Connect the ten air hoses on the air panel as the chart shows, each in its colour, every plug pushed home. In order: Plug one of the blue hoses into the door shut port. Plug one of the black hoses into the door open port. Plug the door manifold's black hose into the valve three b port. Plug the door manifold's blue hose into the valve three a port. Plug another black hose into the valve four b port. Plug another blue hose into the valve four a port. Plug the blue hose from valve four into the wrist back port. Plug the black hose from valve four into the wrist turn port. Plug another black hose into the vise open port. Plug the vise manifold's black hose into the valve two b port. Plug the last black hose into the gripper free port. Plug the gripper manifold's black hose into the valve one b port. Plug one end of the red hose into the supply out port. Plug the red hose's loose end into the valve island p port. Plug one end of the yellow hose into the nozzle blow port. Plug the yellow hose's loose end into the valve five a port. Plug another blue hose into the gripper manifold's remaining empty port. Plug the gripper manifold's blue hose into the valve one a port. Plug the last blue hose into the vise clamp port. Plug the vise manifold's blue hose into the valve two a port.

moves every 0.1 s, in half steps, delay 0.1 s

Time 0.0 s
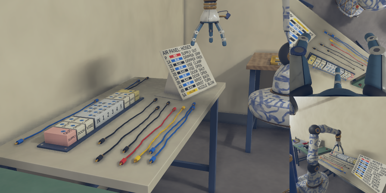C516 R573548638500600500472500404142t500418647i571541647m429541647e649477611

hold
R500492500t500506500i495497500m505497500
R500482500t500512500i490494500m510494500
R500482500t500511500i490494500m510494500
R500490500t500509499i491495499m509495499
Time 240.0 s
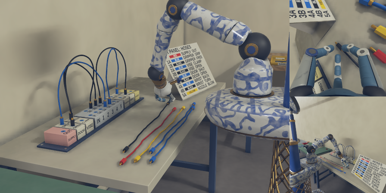C516 R525622665525568569478573436024t500480646i518510646m483510647e533508591

R502524510
R501524504
R501520502
R500512500
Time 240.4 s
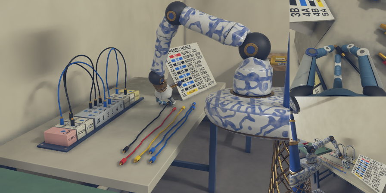C516 R526627669525567570477574437023t500480646i518510646m483509647e531514593

Ri500503501
Rm499505501
Ri500505502m499506501
Rt500502500i498504501m502504501
Rt500504500i496502501m504502501
R501506502t500504500
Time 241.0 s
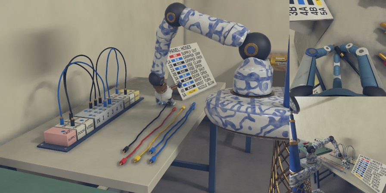C516 R526628668525567570477574437020t500481646i517506646m484506645e531515593

Rt500505500i496502501m504501501
Rt500504500i500504501m500504501
Rt500502499i496502499m504502499
Rt500508495i487496493m513496493
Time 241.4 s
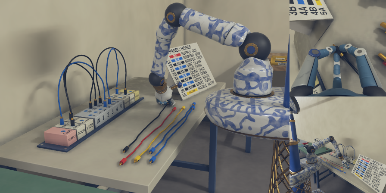C516 R526629669525567570477574437013t500487646i515505646m486504646e531515593

Rt500515490i477491486m523491485
Rt500518488i473488481m527488480
Rt500516490i474490482m526490482
Rt500513493i476492484m524492484
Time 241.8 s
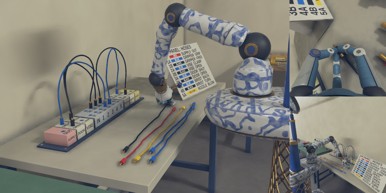C516 R526629669525567570477574437004t500492642i511501643m489501643e531515593

hold
Ri475492484m525492484
Rm525492483
hold
R500502500
R500500500
R500496500
R500492500t500511493i474493482m526492482
R498480501t500510494i474492482
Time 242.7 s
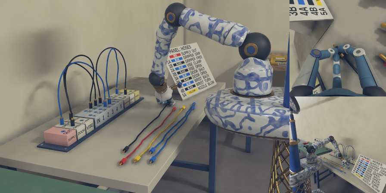C516 R526628669525567570477574437003t500494642i511502644m489502644e531514593

R497466499499500503500
R497458497498502507500
R495458498499504509500
R496474500500504506500i473492481
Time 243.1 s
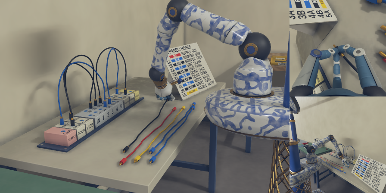C516 R525622669523568570475573437003t500494642i511502644m489502644e533509592

Rt500509495
Rm527492481
Ri473493481
Rt500512492i476490483m524490483
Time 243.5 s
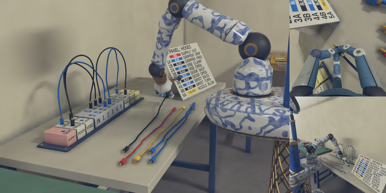C516 R525619669523569569472573437003t500494642i511502644m489502644e535506592

R500498500
hold
hold
hold
R495486498499504513500
